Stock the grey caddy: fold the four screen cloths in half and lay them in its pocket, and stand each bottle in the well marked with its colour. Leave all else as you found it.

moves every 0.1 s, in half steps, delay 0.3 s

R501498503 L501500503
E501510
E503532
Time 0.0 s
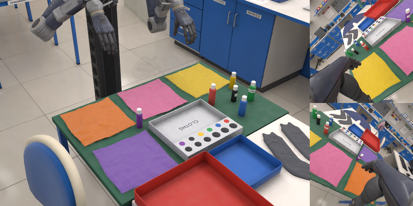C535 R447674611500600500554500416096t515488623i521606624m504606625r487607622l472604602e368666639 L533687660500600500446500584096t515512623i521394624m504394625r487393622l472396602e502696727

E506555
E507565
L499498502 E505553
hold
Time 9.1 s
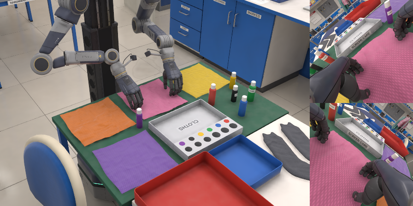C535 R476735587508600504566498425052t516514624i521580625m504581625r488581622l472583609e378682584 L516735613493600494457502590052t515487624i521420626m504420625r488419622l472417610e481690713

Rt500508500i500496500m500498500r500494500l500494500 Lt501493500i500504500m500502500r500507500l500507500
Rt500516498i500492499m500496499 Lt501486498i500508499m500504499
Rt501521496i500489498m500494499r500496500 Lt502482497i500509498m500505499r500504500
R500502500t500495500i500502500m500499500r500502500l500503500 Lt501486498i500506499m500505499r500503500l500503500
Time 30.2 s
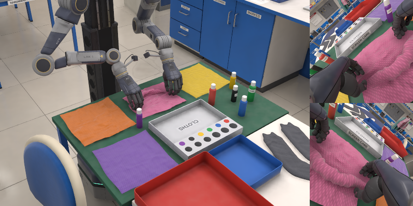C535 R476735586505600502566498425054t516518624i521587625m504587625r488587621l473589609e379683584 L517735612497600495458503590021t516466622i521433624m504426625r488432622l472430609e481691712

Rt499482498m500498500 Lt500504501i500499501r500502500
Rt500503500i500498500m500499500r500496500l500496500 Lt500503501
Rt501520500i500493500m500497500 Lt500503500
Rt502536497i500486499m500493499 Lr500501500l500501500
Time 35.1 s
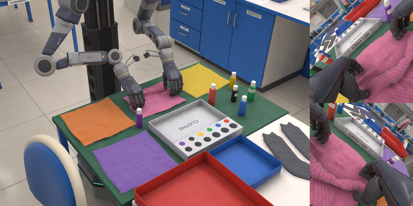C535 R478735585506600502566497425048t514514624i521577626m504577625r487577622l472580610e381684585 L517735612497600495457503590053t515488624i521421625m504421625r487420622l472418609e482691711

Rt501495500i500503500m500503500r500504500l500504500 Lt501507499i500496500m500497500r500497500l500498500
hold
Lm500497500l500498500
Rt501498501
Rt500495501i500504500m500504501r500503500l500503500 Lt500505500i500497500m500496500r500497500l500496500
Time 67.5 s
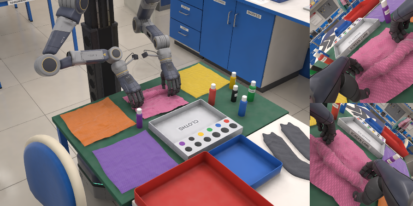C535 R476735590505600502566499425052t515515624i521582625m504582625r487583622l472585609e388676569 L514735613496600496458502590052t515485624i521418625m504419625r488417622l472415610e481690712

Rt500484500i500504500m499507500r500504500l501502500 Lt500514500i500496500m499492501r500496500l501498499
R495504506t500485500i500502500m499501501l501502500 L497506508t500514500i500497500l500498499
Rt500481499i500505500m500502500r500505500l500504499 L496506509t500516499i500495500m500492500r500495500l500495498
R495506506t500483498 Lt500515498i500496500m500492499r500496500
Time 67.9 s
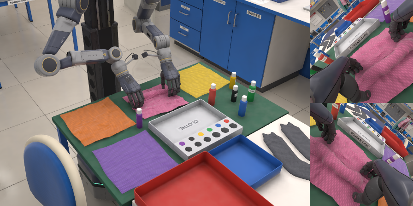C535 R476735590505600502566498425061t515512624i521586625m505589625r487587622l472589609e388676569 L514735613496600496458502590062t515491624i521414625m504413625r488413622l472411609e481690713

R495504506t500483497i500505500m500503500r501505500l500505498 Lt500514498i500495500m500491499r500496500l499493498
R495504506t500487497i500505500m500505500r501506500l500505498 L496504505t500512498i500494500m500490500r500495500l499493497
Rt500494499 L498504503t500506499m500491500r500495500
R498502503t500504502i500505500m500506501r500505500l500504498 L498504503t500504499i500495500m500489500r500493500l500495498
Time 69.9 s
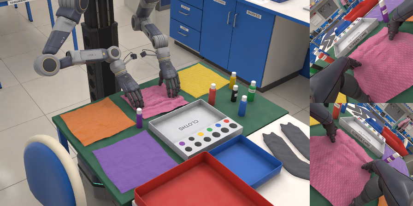C535 R475735592505600502566498425096t516486622i521604625m505610624r488607622l472604602e388676569 L512735615497600496458502590096t515514622i521397625m504390625r487393622l472396602e480688715

R512478479t500513502i500490500 L516476477t500487501r500512500
R520486472t500512500i500492499m500488500r500490500l500491504 L523484465t500495500i500507499m500513500r500511500
R522494466t500507501i500501500m500498500l500496502 L528494458t500496499m500506500r500505500l500506503
R519500470t500522500i500492501m500493500r500495500l500497501 L524502463t500497500i500502500m500505500r500504500l500501501
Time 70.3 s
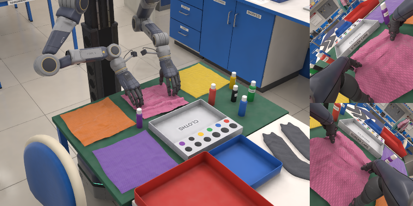C535 R476731590505600502566498425087t515495625i521594627m504599625r488598622l472598606e388676569 L514731613496600496458502591085t515502625i521406627m504400625r487402622l472401605e482691711

R514506481t500504500i500498500m500499500 L516506474t500486500i500507500l500504502
R506510492t501514499i500492500m500495500 L507508490t500499500i500501500l500502501
R500510500t500491499i500502499m500499500 L500510500
R499510502 L498512503
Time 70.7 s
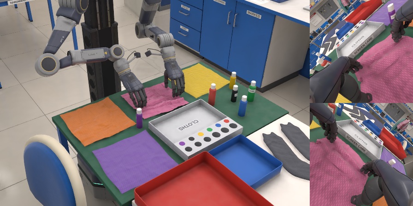C535 R480730583505600502566499425063t515512625i521588626m504591625r488591622l472591609e389675568 L519730605496600496458502591072t515496624i521410626m504409625r488409622l472406607e486696702

R499512502 L499512502
R499514502 L500514503
R500512500 L500512503
R500510503 L499510502
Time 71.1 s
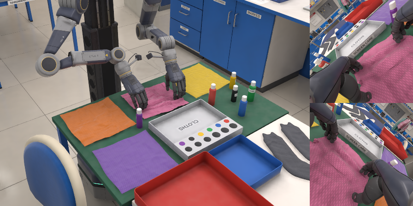C535 R481733583505600502566498425067t515507624i521588625m504589625r488590622l473589609e389676568 L520733604496600496458502591070t515495624i521411626m504410625r488410622l472408608e486695702

R500508503 L499506502
L499506502
hold
hold
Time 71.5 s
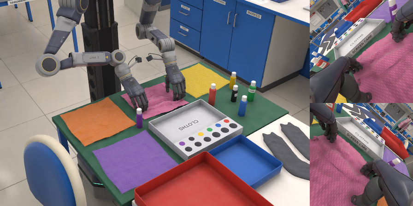C535 R481735583505600502566498425069t515505624i521589625m504589625r488590622l473589609e389676569 L520735604496600496458502591071t515496624i521411626m504410625r488410622l472408608e486695703

Rt501501500i500499500r500497500l500501500 Lt500497501i500502500m500502501r500502500l500502501
Rt501506500i500497500m500499500r500494500l500497500 Lt500490500i500503500m500502500r500505500l500505501
Rt501511500i500495500m500497500 Lt501482500i499507500m500504500
Rt501513500i500494500r500496500 Lt501474498i499510500m500506499
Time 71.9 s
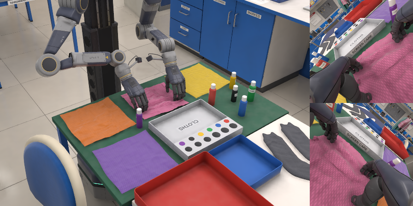C535 R481735582505600502566498425069t515505624i521589625m504589625r488588622l473589609e389676569 L520735604496600496458502591070t515496624i521412626m504411625r488411622l472409609e486695702

Rt501514500i500494500m501495500l500499500 Lt502471497i500511500m500508500r500502500l500502500
Rt502518499i500493500m501493500r500497500l500498500 Lt502474496i500509499m500508499r500505500l500504500
Rt502518499i500494500m500493500r500497500l500497500 Lt501484497i500506499m500507500r500507500l500504500
Rt501515499i500495500m500493500r500496500l500496500 Lt500501500i500501499m500503500r500504500l500503500
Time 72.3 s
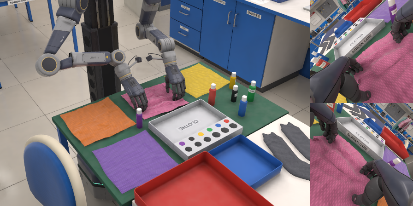C535 R480735583505600502566499425061t514509624i521583625m504588625r488583622l473585609e389676569 L519735604496600497458501591049t515483624i521421626m504416625r488415622l472414609e486695703

Rt501509499m500493500r500494500l500494500 Lt499514503i500494501m500499501r500499500l500499500
Rt500505500i500498500m500493500r500494500l500494500 Lt499521503i500491501m500496501r500495500l500496500
Rt500502500r500495500l500495500 Lt499518502i500492500
Rt500501500r500496500l500497500 Lt499518501m500495501
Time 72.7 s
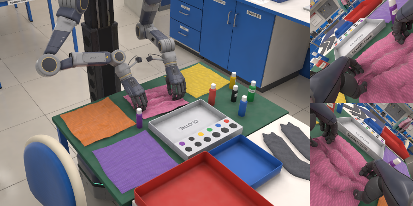C535 R481735583505600502566499425044t515520624i521576625m504583625r488578622l473580609e389676568 L520735604497600496458503591035t516472623i521425625m504421624r488420622l472418609e486695703

Rm500496500l500497500 Lt499517501
Lt499517500m500499500
Rt499500500m500497500r500499500 Lt499516500
hold
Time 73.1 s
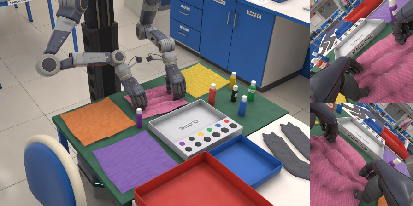C535 R481735583505600502566498425042t515520624i521575625m504579625r488573622l473575609e389676568 L520735603497600496458503591052t515484624i521417625m504417625r488416622l472414609e486695702

Ri500501500 Lt500512500
Rt500499500m500498500l500501500 Lt500498500i500503500m500501500r500506500l500506500
Rt500497500i500503500m500499500r500504500l500504500 Lt501484499i500509500m500504500
Rt500494500i500505500m500502500r500509500l500508500 Lt502470495i500515499m500508499
Rt500493500i500505500r500509500l500508500 Lt503465492i500516498m500510498r500502500l500502500
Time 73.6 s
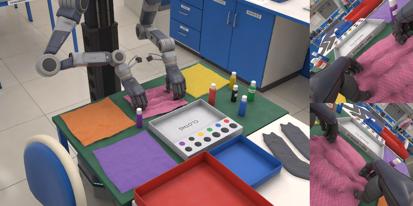C535 R481735582505600502566498425043t515520624i521575625m504579625r488572622l473574609e389676569 L520735603496600496458502590061t515492625i521417625m504416625r488416622l472414609e486696702

Rt499492501m500502500l500506500 Lt502475494m500510498r500506500l500506500
Rt499490501m500503500 Lt500495499m500510499r500510500l500509500
Rt499489501 Lt499507504i500501501m500507501r500510500l500509500
Rt499489501 Lt499509504i500499501r500507500l500507500
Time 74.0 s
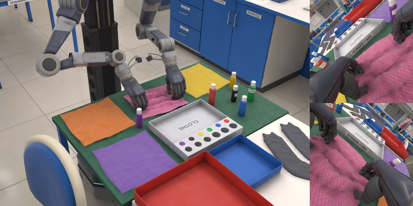C535 R481735582505600502566498425046t515519624i521580625m504579625r488580622l473582610e389676569 L520735604496600496458502591019t517462619i521433624m504422624r488422622l472421610e486695703

Rt499488500 Lt499508503m500505500r500504500l500505500
Rt499488500m500500501 Lt499506502i500499501m500505500r500503500l500504500
Rt499494500i500498500m500497500r500499500l500498500 Lt500505501i500498501m500504500r500501500l500501500
Rt500503500m500499500r500495500l500495500 Lt500509501i500494501m500499500r500494500l500494500
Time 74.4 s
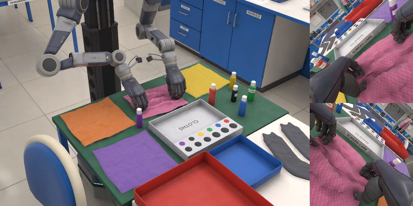C535 R481735582505600502566498425050t515517624i521581625m504582625r488581622l473584610e389676569 L520735603497600495458503591020t516466622i521435624m504427625r488433622l472431610e486695703

Rt500511499i500495500m500498500 Lt500514501i500489500m500494500r500489500l500487500
Rt501517498i500493499m500496499 Lt500514501i500488500m500493500r500489500l501487500
Rt501516498l500498500 Lt500515501m500493500r500491500l501491499
Rt500509499m500495500r500497500l500497500 Lt500515501m500495500
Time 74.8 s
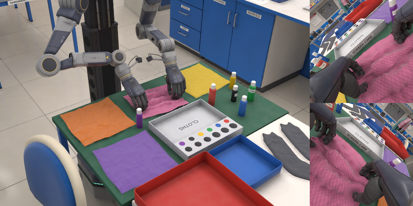C535 R481735582505600502566498425051t515515624i521579625m504582625r488578622l473580610e389676569 L520735603497600495458503591028t515472623i521431625m504427625r488432622l472430610e486695703

Rt500502500i500499500m500495500r500496500l500496500 Lt499514501m500496500
Rt500498501r500496500l500496500 Lt499514500m500499500
Rt500497501i500500501r500497500 Lt499514500m500501500
Rt499497501l500498500
